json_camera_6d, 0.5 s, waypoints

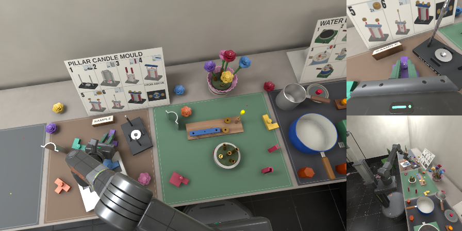R -290 94 986, 15 -54 83, 99 13 -9, 17. Base. Camera 1775, -4 -36 -93
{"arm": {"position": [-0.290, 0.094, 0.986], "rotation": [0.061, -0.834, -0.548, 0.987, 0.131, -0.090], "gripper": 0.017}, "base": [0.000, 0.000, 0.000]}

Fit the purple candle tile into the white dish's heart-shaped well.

{"arm": {"position": [-0.292, 0.089, 0.941], "rotation": [-0.038, -0.840, -0.541, 0.999, -0.024, -0.033], "gripper": 0.000}, "base": [0.000, 0.000, 0.000]}
